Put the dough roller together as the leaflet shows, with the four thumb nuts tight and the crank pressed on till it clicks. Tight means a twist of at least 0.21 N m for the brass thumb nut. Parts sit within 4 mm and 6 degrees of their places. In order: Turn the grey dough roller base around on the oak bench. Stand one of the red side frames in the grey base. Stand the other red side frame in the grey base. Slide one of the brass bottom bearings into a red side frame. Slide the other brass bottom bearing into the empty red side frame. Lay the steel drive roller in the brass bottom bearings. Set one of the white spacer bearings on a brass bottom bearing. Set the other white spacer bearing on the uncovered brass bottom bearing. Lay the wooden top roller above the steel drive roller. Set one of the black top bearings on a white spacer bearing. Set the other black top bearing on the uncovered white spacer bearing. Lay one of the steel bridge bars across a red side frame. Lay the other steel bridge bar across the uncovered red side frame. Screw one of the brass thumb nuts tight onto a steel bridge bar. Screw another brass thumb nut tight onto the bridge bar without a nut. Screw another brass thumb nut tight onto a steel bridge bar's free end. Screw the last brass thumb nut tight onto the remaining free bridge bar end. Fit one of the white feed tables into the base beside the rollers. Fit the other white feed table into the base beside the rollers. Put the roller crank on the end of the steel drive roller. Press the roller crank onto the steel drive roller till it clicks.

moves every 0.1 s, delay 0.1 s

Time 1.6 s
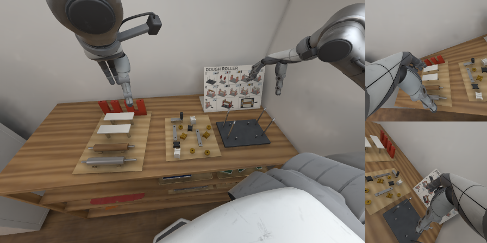C547 R576572362500600500449500586104t509490633i525612635m507613635r489613631e640564282 L457554326500600500551500414103t509510633i525388635m506387635r489387631e389509274 E470547

R499484498e500481498 L499485498e500483503
R500490498e500488499 L499491498
L500496498
L500499498
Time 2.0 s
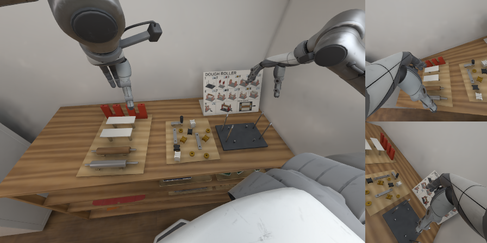C547 R576575362500600500449500586104t509490633i525612635m507613635r489613631e640564281 L457557326500600500551500414103t509510633i525388635m506387635r489387631e389510274 E470547

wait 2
R499498498
hold
L502501498500499497500
L507504497500499492500e498505501
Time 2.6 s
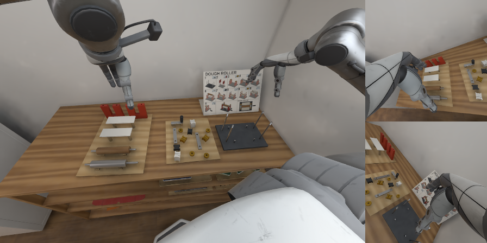C547 R576574362500600500449500586104t509490633i525612635m507613635r489613631e640564281 L457556326500600500551500414103t509510633i525388635m506387635r489387631e389510274 E470547

L512507497500498487500e495508500
L517508496499496482500e493512500
L523509494498494476500e491516500
L527508492497492471500e489519499
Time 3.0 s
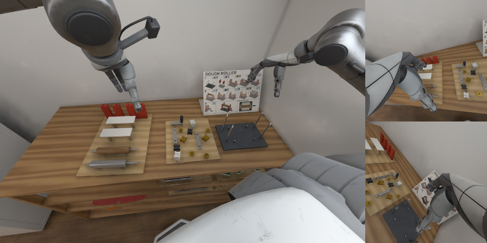C547 R576574362500600500449500586104t509490633i525612635m507613635r489613631e640564281 L464560326520598499553488416103t509510633i525388635m506387635r489387631e386514274 E470547

L531507490495489466500e486523498
L534502488492486461500e485528498
L536496487488484456500e483530496
L535488487483481452500e482532494
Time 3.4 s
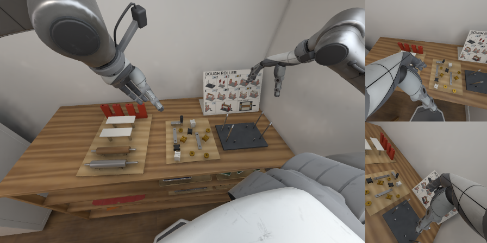C547 R576574362500600500449500586104t509490633i525612635m507613635r489613631e640564281 L478561323559581499554461425103t509510633i525388635m506387635r489387631e381521273 E470547

L531479488478478449500e481536492
L525470490473475446500e481539490
L516463494467474443500e481540487
L505458500461474440500e480543484
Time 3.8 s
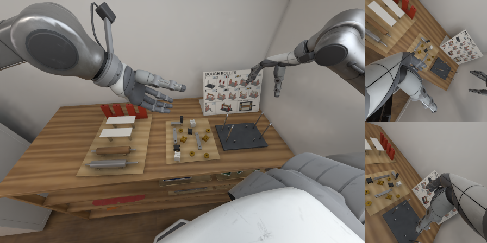C547 R576574362500600500449500586104t509490633i525612635m507613635r489613631e640564281 L493552319596525509527413458103t509510633i525388635m506387635r489387631e374534270 E470547

L491455507456474438500e481545483
L477457513451476437500e484548481
L462461520448478435500e485547478
L449471525446480434500e485549475
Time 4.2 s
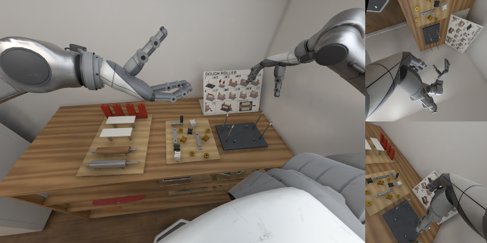C547 R576574362500600500449500586104t509490633i525612635m507613635r489613631e640564281 L490532324578463550451414511103t509510633i525388635m506387635r489387631e367550263 E470547

L437482528446482432500
L428494529448484429500
L420508529451485428500e493549470
L416523526455485427500e495547469
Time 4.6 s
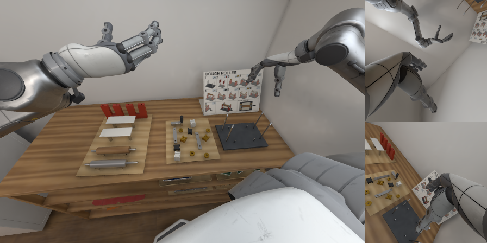C547 R576574362500600500449500586104t509490633i525612635m507613635r489613631e641564281 L464523337521473594403509524103t509510633i525388635m506387635r489387631e361565252 E470547

L414536520460484427500e496542467
L415548513465482429500e498538467
L418557505470480431500e499534467
L422564497474477434500e500530468
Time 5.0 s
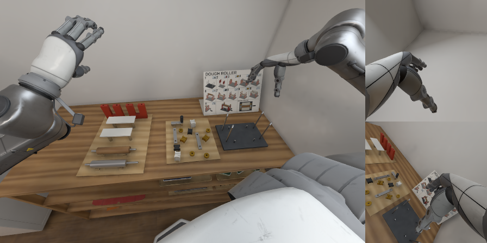C547 R576574362500600500449500586104t509490633i525612635m507613635r489613631e641564281 L429539346498525597460589476103t509510633i525388635m506387635r489387631e359582238 E470547

L427567489478474440500e501525470
L434569481482471446500e502522472
L442568473485470452500e502519473
L449566468487470458500e502516474
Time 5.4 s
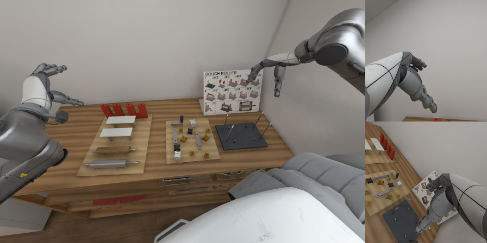C547 R576574362500600500449500586104t509490633i525612635m507613635r489613631e641564281 L399567343504554584550572451103t509510633i525388635m506387635r489387631e359592224 E470547

L456561464489470464500e502513477
L464554463490471471500e502511480
L470547464491474476500e503509483
L476539467493477482500e503507486
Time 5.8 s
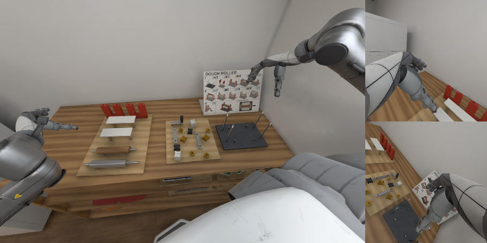C547 R576574362500600500449500586104t509490633i525612635m507613635r489613631e641564282 L381593329504564577593526474103t509510633i525388635m506387635r489387631e360598213 E470547

L482532470494481486500e502505488
L487523475495485490500e501504492
L491515482496490493500e501503496
L495508490498494497500e500501499
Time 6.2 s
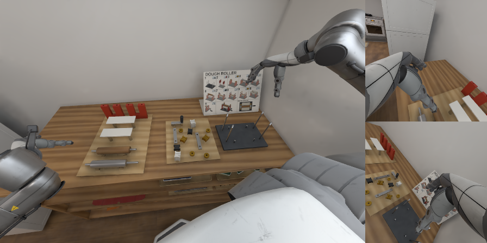C547 R576574362500600500449500586104t509490633i525612635m507613635r489613631e641564282 L373607317498569572600503499103t509510633i525388635m506387635r489387631e360601207 E470547

L498503495
L499501498499499500500
hold
L500499499
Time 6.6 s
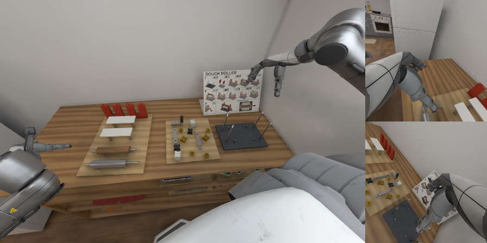C547 R576574362500600500449500586104t509490633i525612635m507613635r489613631e641564282 L372609315497571571600500505103t509510633i525388635m506387635r489387631e360601206 E470547

hold
Re497512506
Re492524514
Re489530518
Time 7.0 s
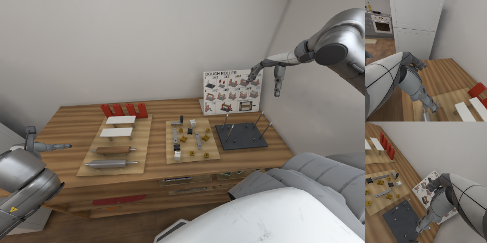C547 R576574362500600500449500586104t509490633i525612635m507613635r489613631e640566283 L372609315496571570600500505103t509510633i525388635m506387635r489387631e360601207 E470547

Re488529519
Re486528520
Re485527520
R496482499501499499500t500502501i500498501m500498500r500498500e486509527 Lt500498501i500502501m500502500r500502500
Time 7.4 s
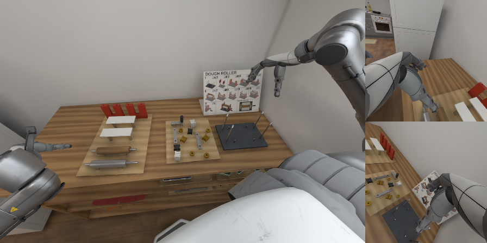C547 R576574362500600500449500586104t509490633i525612635m507613635r489613631e635578289 L372609315497571570600500505103t509510633i525388635m506387635r489387631e360601207 E470547

R484432503501496498500t501505501i500494501m500494500r500494500e492455545 Lt501494501i500506501m500506500r500506500
R470403507502493496500t501508500i500491500m500491500r500491500 Lt501492500i500509500m500509500r500509500
R457443508503491495500t502510500i500493499m500490500r500490500 Lt502490500i500507499m500510500r500510500
R451505509504489495500t502510500i500495498m500490500r500490500 Lt502490500i500505498m500510500r500510500
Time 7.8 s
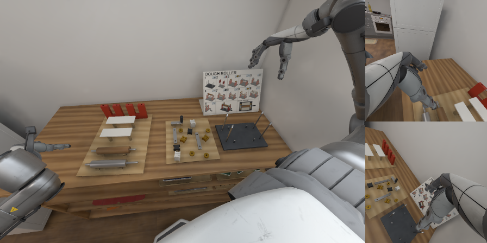C547 R570553364502600501445500583094t510496634i525604637m506607635r489607631e631565305 L372609315496571570600500505093t510504634i525395637m506393635r489393631e360601207 E470547

R450537511505488496500t502510500i500495499m500489500r500490500 Lt502490500i500505499m500511500r500510500
R451541512505488496500t502510500i500493500m500489500r500490500 Lt502490500i500508500m500511500r500510500
R450542512505487496500t502510500i500491500m500489500r500489500 Lt502490500i500509500m500511500r500511500
R451540510505488496500t502511500i500490500m500490500r500489500 Lt502490500i500510500m500510500r500511500
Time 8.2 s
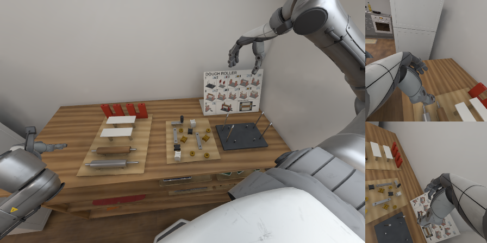C547 R551559369510599508433501574069t512509634i525596635m506593635r489593631e629554310 L372609315496571570600500505069t512491634i525404635m506407635r489406631e361601207 E470547

R457533507505489498500t502510500i500489500m500490500r500489500 Lt502490500i500510500m500510500r500511500
R464527505505491499500t501509500i500489500m500495500r500495500e491465507 Lt501491500i500511500m500511500r500510500
R468524505505492499500t500502500i500494500m500495500r500495500e487453506 Lt501491500i500511500m500511500r500510500
R473519503504493499500t500502500i500495500m500496500e486463509 Lt501492500i500511500m500505500r500505500
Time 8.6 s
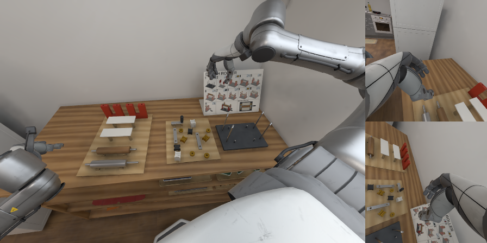C547 R534573374514598516422501563044t514521634i525582635m506581635r489581631e626540314 L372609314496571570600500505043t514478634i525417635m506421635r489421631e361601207 E470547

R478514501503493500500t500501500i500498500m500499500r500497500e489500516 Lt500498500i500504500m500503500r500504500
R479511500503493500500t501518496i499490498m500496498 Lt500498500i500504500
R480511500503494500500t500501500i500498500m500499500 Lt500497499m500502499
R480509500503494499500t500506499i500496500m500497500 Lt501483495i499510497m500506498
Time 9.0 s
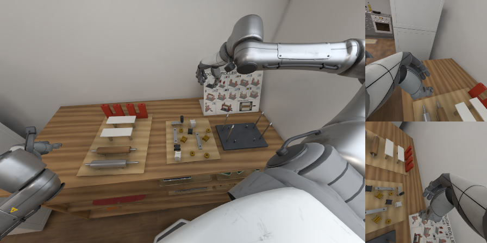C547 R524579376515597522417500556033t515527633i524576635m506577635r489577631e621536320 L372609315497571570600500505029t515473634i525427635m506427635r489427631e361601207 E470547

R473509499503492498500t499493502i501503501m500501501 Lt500499500i500501500m500501500
R457508497506488497500 Lt500495499i500504499m500501500
R442507495509484497500 Lt499507502i501496501m500497501
R435505494510482497500 Lt499505502
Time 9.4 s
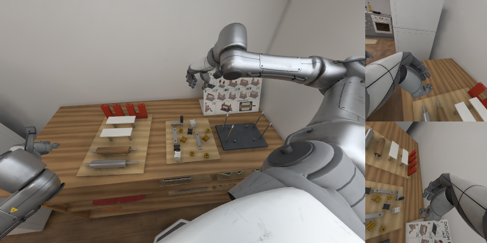C547 R512583376514595528411500546033t515527634i525575635m506576635r489577631e612551331 L372609314496571570600500505018t516466633i524432634m506430635r489428631e360601207 E470547

R434503494511481497500i500501500 Li500496501
R436502493511481497500
R437501493511481498500
R438501493511481499500e444525520
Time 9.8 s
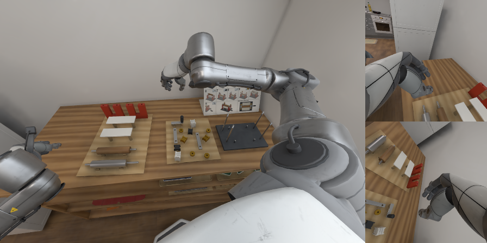C547 R485585375509589545402500521035t514525634i525577635m506576635r489577631e589565347 L372609314496571570600500505026t515471635i525429635m506428635r489428631e361601206 E470547

R438501494511481500500e446524515
R438501494511482501500
R439498493511482501500
R440495492510481502500
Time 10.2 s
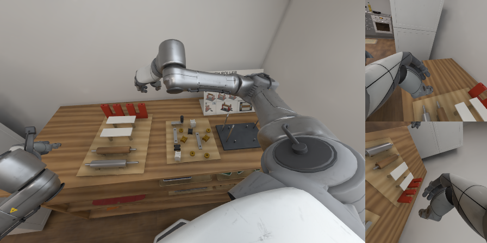C547 R459585373497581559400500495035t514525634i525577635m506577635r489577631e567573354 L372609314496571570600500505026t515471635i525428635m506428635r489428631e361601206 E470547

R440493492510481503500
R440491493511481504500
R441490493510481505500
R441490493510481505500
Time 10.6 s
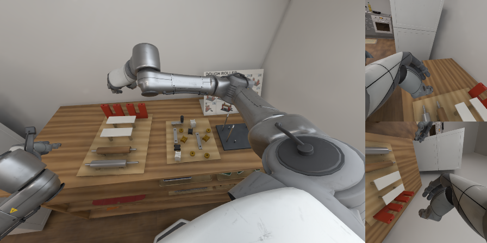C547 R429581369476569568406501466036t514525634i525577635m506577635r489577631e544574356 L372609314496571570600500505026t515471635i525428635m506428635r489428631e361601206 E470547

R445490494509482506500
R453491495508485505500
R467493497505489505500
R484496499502494503500
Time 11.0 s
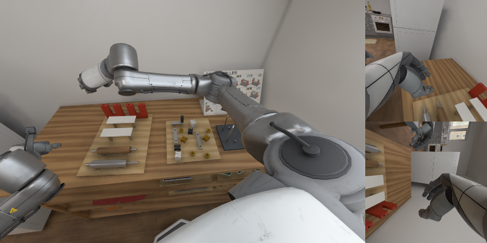C547 R406577366456559568416501445036t514525634i525577635m506577635r489577631e530572355 L373609314497571570600500505026t515471635i525428635m506428635r489428631e362601206 E470547

hold
hold
R504500501500500501500
hold
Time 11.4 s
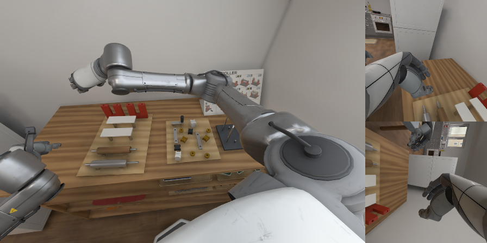C547 R403577366453558567418500442036t514525634i525577635m506577635r489577631e530572355 L373609314497571570600500505026t515471635i525428635m506428635r489428631e361601206 E470547

hold
hold
hold
R503498499 L503498499
hold
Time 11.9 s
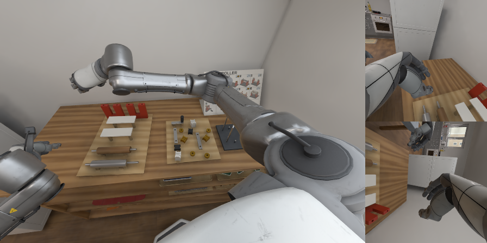C547 R404577366453557567418500442036t514525634i525577635m506577635r489577631e530572355 L373609314497571570600500505026t515471635i525428635m506428635r489428631e361601206 E470547

R503498499
hold
hold
hold
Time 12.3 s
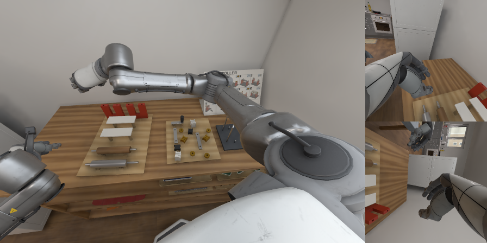C547 R404577366453557567418500442036t514525634i525577635m506577635r489577631e530572355 L373609314497571570600500505026t515471635i525428635m506428635r489428631e361601206 E470547

B500500497
B499500490
L502498499 B498500481
B497500472
B497501463
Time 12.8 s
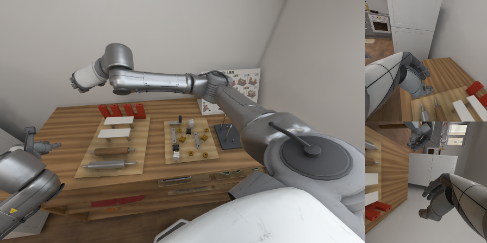C547 R404577366453557567418500442036t514525634i525577635m506577635r489577631e531572355 L373609314497571570600500505026t515471635i525428635m506428635r489428631e362601206 E470547

L502499500 B496501455
B495501448
B495500441
B494501434
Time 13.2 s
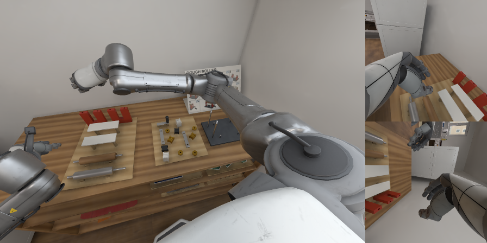C547 R404577366453557567418500442036t514525634i525577635m506577635r489577631e531572355 L373609314497571570600500505026t515471635i525428635m506428635r489428631e362601206 E470547

B494501428
B493501423
B493501420
B492501417
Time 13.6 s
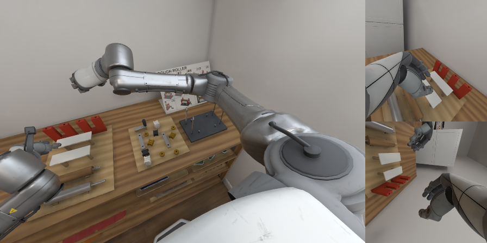C547 R404577366453557567418500442036t514525634i525577635m506577635r489577631e535572354 L373609314497571570600500505026t515471635i525428635m506428635r489428631e362601210 E470547

B492501414
B492501412
B493502412
B493502413
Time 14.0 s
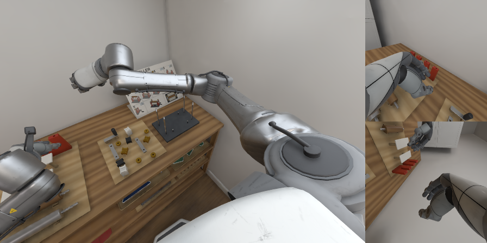C547 R404577366453557567418500442036t514525634i525577635m506577635r489577631e535572354 L373609314497571570600500505026t515471635i525428635m506428635r489428631e361601210 E470547

B492501415
B492501417
B493501421
B494501425
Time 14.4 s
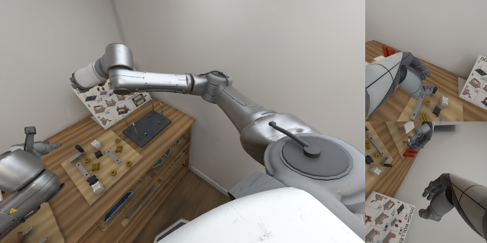C547 R404577366453557567418500442036t514525634i525577635m506577635r489577631e531572355 L373609314497571570600500505026t515471635i525428635m506428635r489428631e362601206 E470547

B494501431
B494501436
B495501442
B496500450
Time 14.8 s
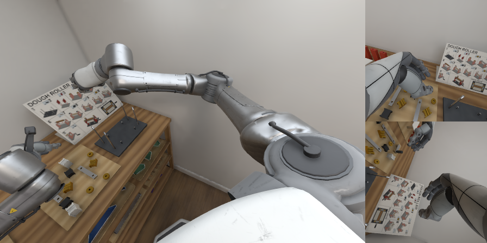C547 R404577366453557567418500442036t514525634i525577635m506577635r489577631e530572355 L373609314497571570600500505026t515471635i525428635m506428635r489428631e361601206 E470547

B496500458
B496500466
B497501475
B499501484
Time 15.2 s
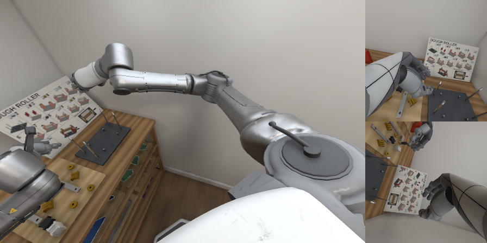C547 R404577366453557567418500442036t514525634i525577635m506577635r489577631e530572355 L373609314497571570600500505026t515471635i525428635m506428635r489428631e361601206 E470547

B500500493
hold
hold
hold
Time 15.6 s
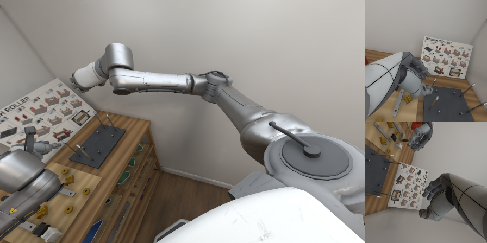C547 R404577366453557567418500442036t514525634i525577635m506577635r489577631e530572355 L373609314497571570600500505026t515471635i525428635m506428635r489428631e362601207 E470547

hold
E506500
E525500
E555500
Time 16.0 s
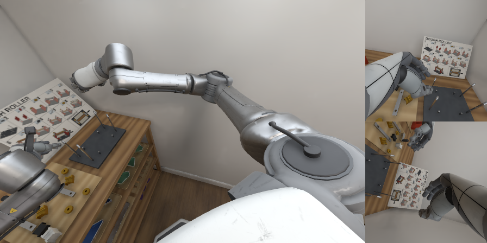C547 R405577367453557567418500443036t514525634i525577635m506577635r489577631e531572355 L373609314497571570600500505026t515471635i525428635m506428635r489428631e361601207 E470547

E590500
E620500
E642500
E651500
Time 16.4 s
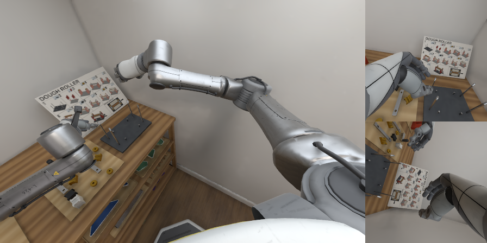C547 R450577388475557578405500469036t514525634i525577635m506577635r489577631e567572340 L405609347518571568597500475026t515471635i525428635m506428635r489428631e362601248 E487547

E648500
E632500
E605500
E569500
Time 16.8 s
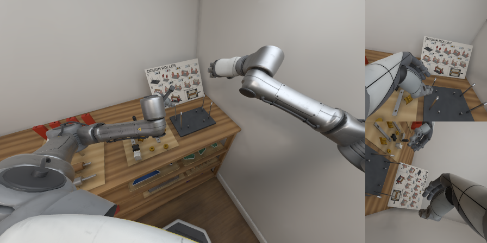C547 R552577386524557578404500529036t514525634i525577635m506577635r489577631e620572280 L491609379554571546565500424026t515471635i525428635m506428635r489428631e399601322 E522547

hold
hold
hold
hold
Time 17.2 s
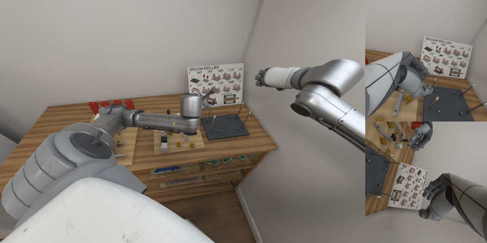C547 R588577369542557571414500551036t514525634i525577635m506577635r489577631e630572250 L527609376563571532545500411026t515471635i525428635m506428635r489428631e425601343 E536547

hold
hold
R500514500 L500508495500499500500
R500529501499499500500 L499519492500497500500
R501545502499498501500 L499529490500495500500
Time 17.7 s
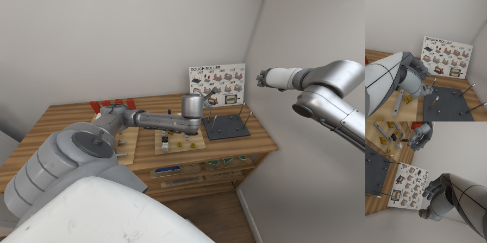C547 R589578369542557570414500551036t514525634i525577635m506577635r489577631e630573249 L528610376563571532545500411026t515471635i525428635m506428635r489428631e425602343 E536547

R501551503 L500533489501494500500e505519488
R501556504499499501500 L501536488501494500500e506520487
R502555505499498500500 L502535490500495500500e507520487
R502555506499498501500 L506535493500495500500e511520488
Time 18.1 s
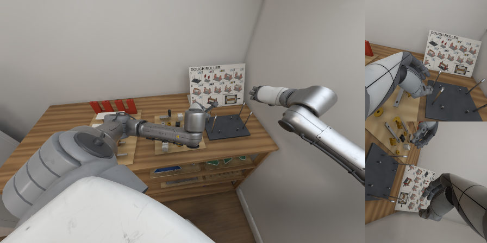C547 R589602371540559570413500549036t514525634i525577635m506577635r489577631e625587247 L528625372560571538553500415026t515471635i525428635m506428635r489428631e427612336 E536547

R503555507499498501500 L510534497500495500500
R504554509 L514533500500494500500e521526482
R505553510499499500500 L516533502500494500500e523527479
R504547509499499500500 L515528502500495500500e521520484
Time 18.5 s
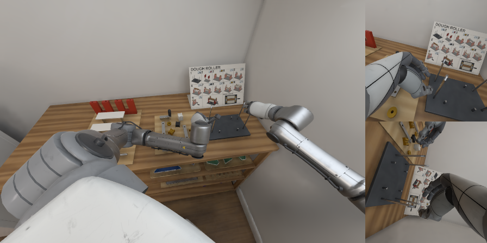C547 R590622375538561570412500547036t514525634i525577635m506577635r489577631e622595246 L532638371557571541558500419026t515471635i525428635m506428635r489428631e433619331 E536547

R503535507 L512522502500497500500e517515487
R501520503500499500500 L507512500e511510491
L502504499
hold
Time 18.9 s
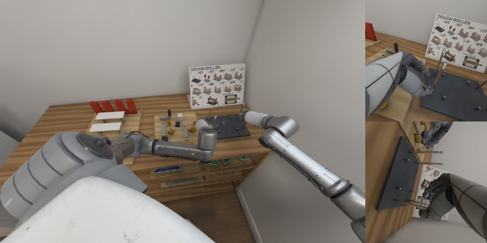C547 R591638378537561570411500546036t514525634i525577635m506577635r489577631e617600248 L536648372555571544562500422026t515471635i525428635m506428635r489428631e439626325 E536547

R499499498
hold
hold
hold
R499499499 L500499500
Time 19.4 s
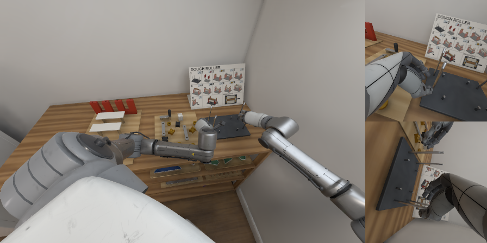C547 R591638378536561570411500546036t514525634i525577635m506577635r489577631e617599248 L536648373555571544562500422026t515471635i525428635m506428635r489428631e439626325 E536547

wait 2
R500499499
hold
R501501501 L502500500
R503506504 L506504503500499500500
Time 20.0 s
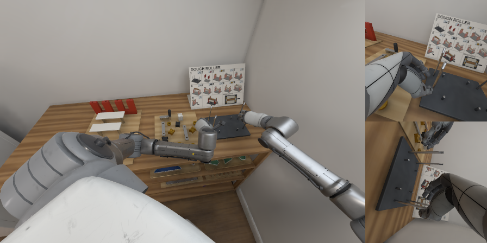C547 R591638379536561570411500546036t514525634i525577635m506577635r489577631e617599248 L536648373555571544562500422026t515471635i525428635m506428635r489428631e439626325 E536547

R505511508500500501500 L510508506
R507515512 L513511509
R508515515 L514512510
R508513516 L515512511501500499500e515499504
